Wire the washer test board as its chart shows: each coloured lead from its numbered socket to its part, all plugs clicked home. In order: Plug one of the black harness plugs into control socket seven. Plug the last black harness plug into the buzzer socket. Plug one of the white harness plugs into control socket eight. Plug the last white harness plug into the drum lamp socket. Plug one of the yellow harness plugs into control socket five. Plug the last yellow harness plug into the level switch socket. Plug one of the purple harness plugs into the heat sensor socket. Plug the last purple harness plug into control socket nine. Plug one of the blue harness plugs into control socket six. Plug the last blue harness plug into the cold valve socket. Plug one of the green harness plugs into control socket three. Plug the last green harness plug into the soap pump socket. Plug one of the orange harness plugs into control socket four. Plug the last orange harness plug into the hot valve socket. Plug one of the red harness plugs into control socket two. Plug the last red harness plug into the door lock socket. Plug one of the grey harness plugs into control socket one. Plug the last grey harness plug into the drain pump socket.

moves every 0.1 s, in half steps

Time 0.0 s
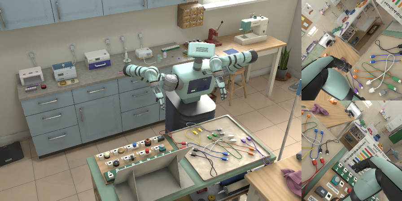C533 R506762637499600500535500406081t513490603i518589604m503590605e455740715 L601754650500600500465500594081t513510603i518411604m503410605e660714706

R502496504 L502498504
Lm500501500
Li498500500m500516499
R500496502 L500496502i497500500m500537488
Li496500500m501546468
Li497500500m502534463
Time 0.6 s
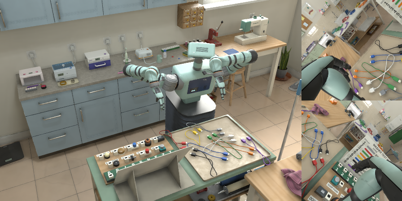C533 R506762637499600500535500407081t513490603i518589604m503590605e455740714 L601754650500600500465500594068t513510603i515411604m504448592e660714706

hold
hold
Lm500501494
hold
Rm500499500
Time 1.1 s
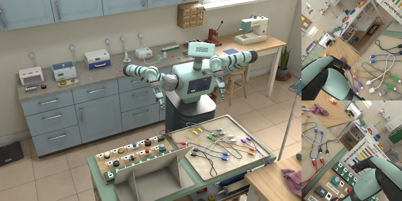C533 R506762637499600500535500407081t513490603i518589604m503590605e455740714 L601754650500600500465500594061t513511603i513411604m505463563e660714706

Ri498500500m500484499
Ri496500500m500463488
Ri496500500m501453468
Ri497500500m502465463
Rm501485474
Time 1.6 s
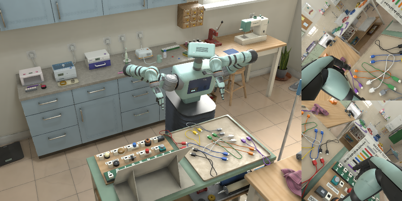C533 R506762637499600500535500406061t513490603i513589604m505538572e455740714 L601754650500600500465500594061t513511603i513411604m505463563e660714706

hold
Rm500499495
Rm500500496 Li500501500
R510500499502500494500t500506501i500495501 L514502499496504506500t500494501i499506501
R526502493505500484500t500511501i500489501 L532512494493508514500t500489501i499511501
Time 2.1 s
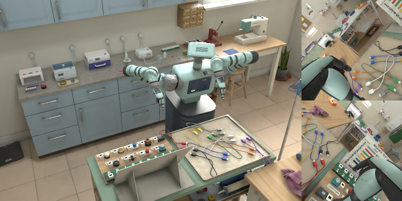C533 R508763636503600501535500406055t513493604i513585605m505537563e455740714 L602755649497600498467501594054t513507604i513417606m505463563e662715706

R547508484511500473500t500512501i500488501 L555522487491514524500t500488501i500511500
R567514474514500463500t500512500i500487500 L577532478492520534500t500488500i500508499
R577516470514502459500t500512500i500487500 L595542471490524543500t500488500i500508499
R579518472514502459500t500512500i500488500 L604548468490526545500t500488500i500511500
R567514476512500463500t500512500i500489500 L608550468492526544500t500488500i500512500
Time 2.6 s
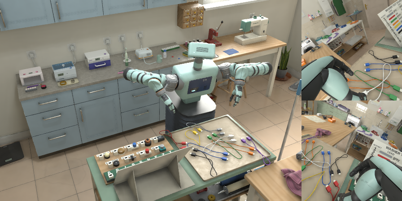C533 R527767629537592515535501406026t513512605i513565605m505537563e456740702 L625766641461592495488500599027t513488605i513434605m505463563e691741713

R549510483509500472500t500509500i500495500 L610552466494524546500t500497500i500501500
R530504492505500482500t500499500 L610554464496524546500t500490498i501511498m500500498
R512500499t501508498i501488497m500500499 L612554462498524546500t500501500i500503500m500500499
Rt500502500i500498500m501500500 L606552462500524544500t500497500i500503500
Rt500509499i500493499m500500499 L598550463502522542500t501490498i501509498
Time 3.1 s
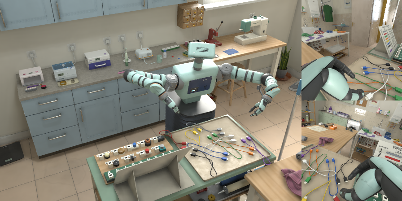C533 R533768627546587518535500406014t513520604i513556605m505536562e456741697 L654780631427568507510501599017t513482604i513441605m505464562e702769722

Rt501520494i502483494m500500498 L581542470504518536500t502475493i503524492m500500498e472566457
Rt499499501i499503501m500500501 L557530479503514528500t500498500i500502500m500500501e468550454
Rm500500501 L531518488503510516500t499509502i499489503e472530463
Rt499489503
L498496502
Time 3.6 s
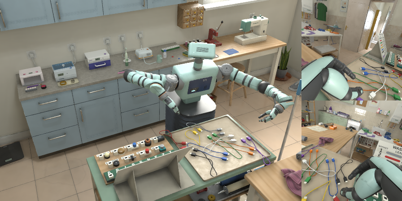C533 R533768627546587518535500406014t512521605i513558606m505536562e456741697 L665786627417554515519501598014t513479604i513442605m505464562e697780714

hold
hold
hold
hold
R500496504 L498494504
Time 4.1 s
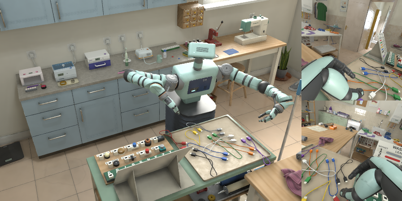C533 R533768627546587518535500406015t512520605i513559606m505536562e456741697 L665786627418554516519501598016t513481604i513441605m505464562e697780714

R500494504
hold
hold
hold
B500497499
B501488495
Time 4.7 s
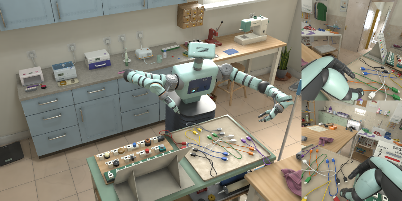C533 R533768627546587518535500406015t512520605i513559606m505536562e456741697 L664786627418554516519501598016t513481604i513441605m505464562e696780714

B503475490
L488496499500500500500 B504464486
B505454482
B505446479
R496498502 B506440477
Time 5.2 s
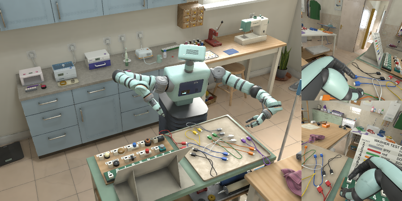C533 R506768620547587515530500404015t512520605i513559606m505536562e433741695 L637786612418554520525501597016t513481604i513441605m505464562e674780697

B506437475
B505437475
B505439476
B506444478
B505450480
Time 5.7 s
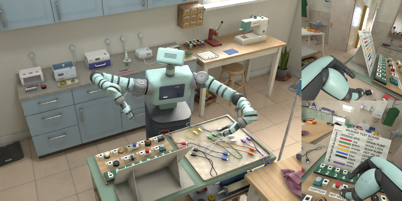C533 R462768613549587510521500402015t512520605i513559606m505536562e398741694 L592786593421554528534501594016t513481604i513441605m505464562e638780675

L507498503 B504459483
B503470488
B502483493
hold
hold
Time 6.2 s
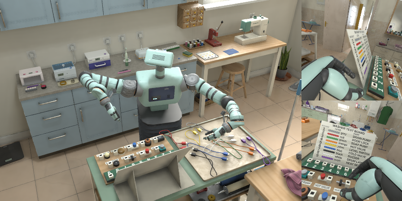C533 R444768611549587508517500401015t512520605i513559606m505536562e383741695 L573786586422554531537501593016t513481604i513441605m505464562e622780666

hold
hold
hold
hold
hold
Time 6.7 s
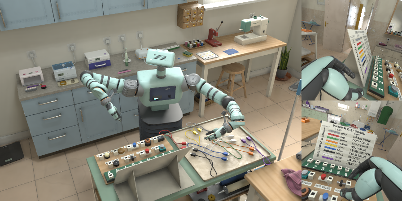C533 R445768611549587509517500401015t512520605i513559606m505536562e383741695 L573786586422554531537501593016t513481604i513441605m505464562e622780666

hold
L503522503e491522496
L503552503e489540499
L503578503500502498500e488546501
L501594504501502496500
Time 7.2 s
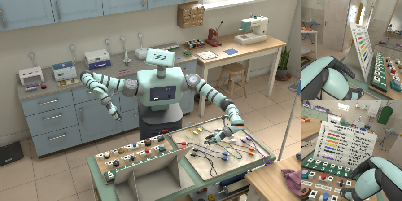C533 R445768611549587509517500401015t512520605i513559606m505536562e383741695 L574797587422554531538501592016t513481604i513441605m505464562e621787666

L495596505
L486592510
L480572511
L478550512
L486524510
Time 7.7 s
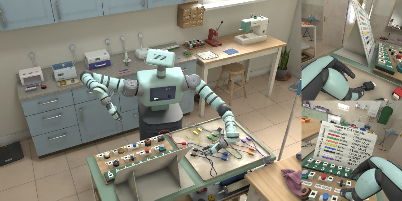C533 R445768611549587508517500401015t512520605i513559606m505536562e383741695 L570819588423555532538500592016t513481604i513441605m505464562e618799669

hold
hold
hold
L490504502
L478512501
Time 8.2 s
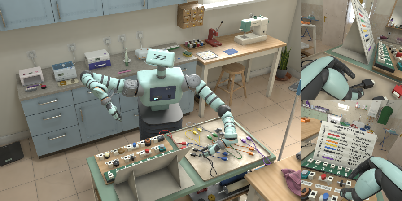C533 R445768611549587508517500401015t512520605i513559606m505536562e383741695 L568821589423555532538500592016t513481604i513441605m505464562e618800669

L474514502
L474512502499498502500
L475512506
L478512512500500500500
L484508510
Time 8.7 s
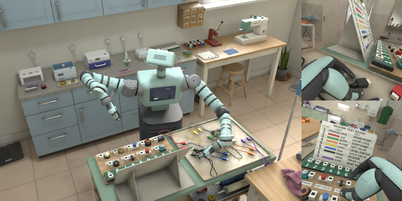C533 R445768611549587509517500401015t512520605i513559606m505536562e383741695 L561825590423555531538501593016t513481604i513441605m505464562e616803670

L489506507
L495502505
hold
L500498502
Lt499498500i499503500
Lt499496500i499505500
Li500505500
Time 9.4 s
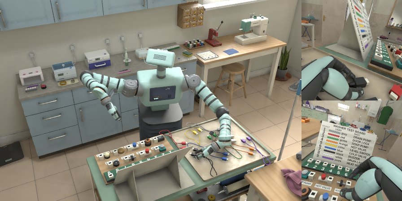C533 R445768611549587508517500401015t512520605i513559606m505536562e383741695 L560826590422555531538501593012t513478604i513443606m505464562e615804670

Lt499496501i500506500
Li501506500
Lt499496500i500506500
Li500503500
Lt500494498i501506498m500500499
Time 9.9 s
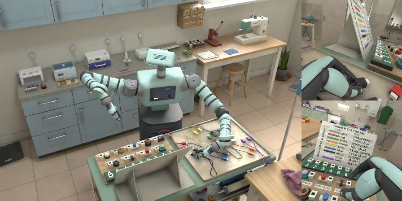C533 R445768611549587508517500401015t512520605i513559606m505536562e383741695 L560826590422555531538500593007t513476605i513448606m505464562e615804670

Lt500489497i501510496m500500498
Lt500486496i502513495m500500497
Lt500488496i502511496
L500494502t500487496i502512496m500500497
L500486502t500489497i502510497
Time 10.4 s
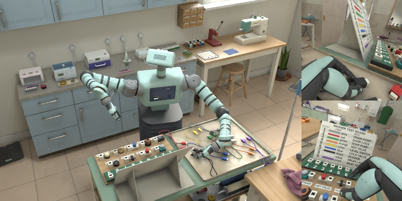C533 R445768611549587509517500401015t512520605i513559606m505536562e383741695 L560826590423555531538500593006t513475605i513449605m505463559e615804670

L500476502t500492498i501506498m500500497
L501468504t500494498i500505498
L501466504m500500497
L499468502i501506498
L500480502m500500499
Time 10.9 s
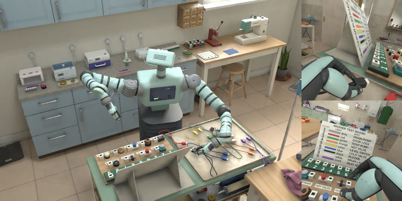C533 R445768611549587508517500401015t512520605i513559606m505536562e383741695 L560819590423555531538500593007t513475604i513449605m505463555e617801670

hold
L500496502
hold
L501492504t501492498i501508498
L501472504t501491498i501509497m500499499
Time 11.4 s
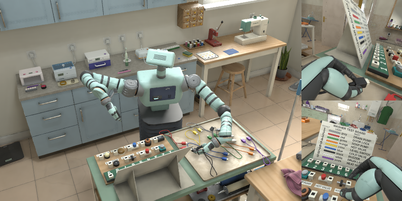C533 R445768611549587509517500401015t512520605i513559606m505536562e383741695 L560817590423555531538500593006t513475604i513449605m505463555e618801670

L501446504t501490498i501510497
L500418506498500499500m500499498
L500396510497500497500
L500386516497502495500t502489497i502511497e521432493
L499380521496502493500t501487496i502513496e519428493
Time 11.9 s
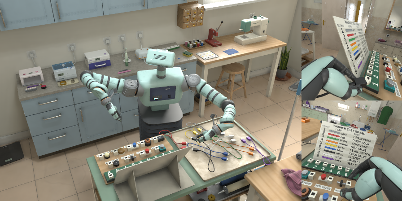C533 R445768611549587509517500401015t512520605i513559606m505536562e383741695 L560796592424558530538501592007t513475605i513449605m505462553e623789669

L500378525496502491500t501485496i502515495e515428494
L500380527493502489500t502483495i503516494
L500382533490502486500t502482493i503518492
L500384543490502484500t502480492i504520491
L498392560486504479500
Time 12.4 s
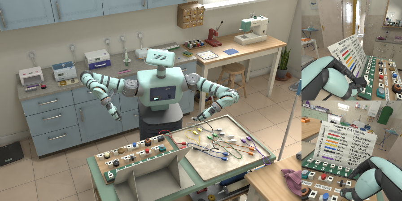C533 R445768611549587509517500401015t512520605i513559606m505536562e383741695 L560761602434571526540503592006t514474604i513449605m505462553e627768669

L498406577483506473500
L499430595478506468500
L499454612473508466500
L497476620470510462500
L497492622470510462500
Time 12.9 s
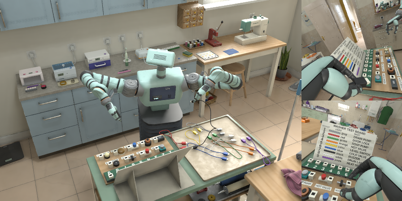C533 R445768611549587509517500401015t512520605i513559606m505536562e383741695 L560748629462592508548512587006t514474604i513449605m505462553e635752684

L498496616471510466500
L497498604474510469500
L498498583479510474500
L500498560485508481500
L499498531
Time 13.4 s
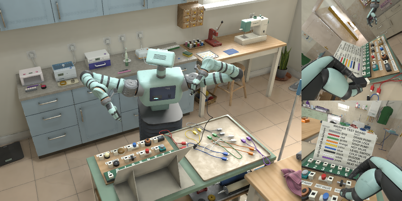C533 R445768611549587509517500401015t512520605i513559606m505536562e383741694 L560748650484598490556517581006t514474604i513449605m505462553e639745701

L500498510500502498500
Lt502483494i503517493
Lt501489497i502511496
Lt500491498i501509497
hold
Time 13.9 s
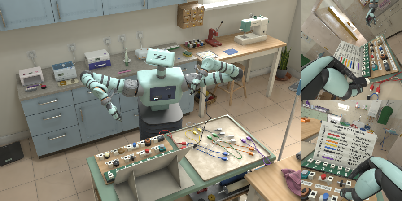C533 R445768611549587509517500401015t512520605i513559606m505536562e383741694 L560748651485598490557517580007t514475605i513449605m505462553e639745702

hold
Lt501490497
hold
L500498502 B500497495
B501487482
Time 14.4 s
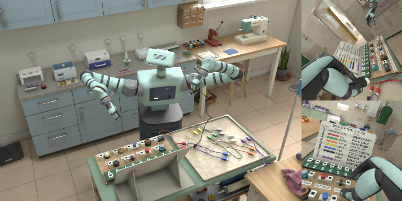C533 R444768612549587508516500401015t512520605i513559606m505536562e382741695 L559749651484598490558517580007t514475605i513449605m505462553e639745701

B502475465
B502465450
B502459441
B502458440
B502462447
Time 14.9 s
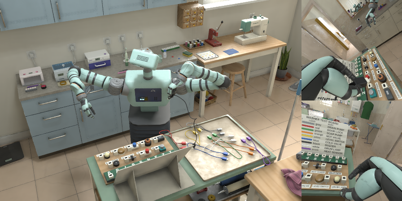C533 R399769623550587498496500400015t512520605i513559606m505536562e359741716 L520748638484598494573516566007t514475605i513449605m505462553e612744674

L512498508498500501500 B502471460
B501484477
hold
hold
hold
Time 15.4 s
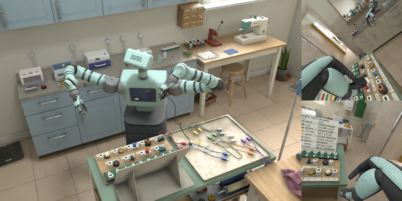C533 R389768629549587495490500400015t512520605i513559606m505536562e350741725 L511749637482598494576517562007t514475605i513449605m505462553e600745665

hold
hold
hold
hold
hold
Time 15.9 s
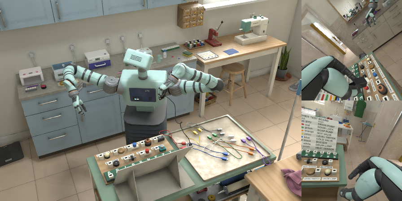C533 R388768629550587495490500400015t512520605i513559606m505536562e351741726 L510748637483598494577517562007t514475605i513449605m505462553e600745664

hold
hold
hold
hold
hold
hold
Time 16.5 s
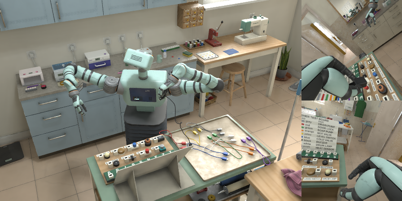C533 R388768629549587495490500400015t512520605i513559606m505536562e351741726 L510748637483598494577517562007t514475605i513449605m505462553e600745664

hold
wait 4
L488508484496500497500
L473522460494502497500
L459534440491504496500t500489497i502510497
L450546427487504493500t500487496i502512496
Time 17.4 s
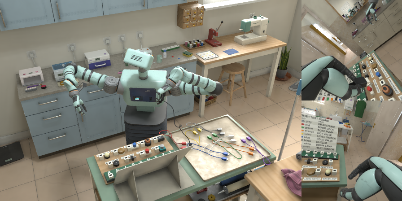C533 R388768629549587495490500401015t512520605i513559606m505536562e351741725 L505753629485598491578518560007t514475605i513449605m505462553e595748655

L440554421484504493500t500485495i502514495
L433558423484504493500t501483495i503516494
L431560426483502494500t501482494i503518493
L431564426483502494500t502480493i504520492
L433564425484504495500
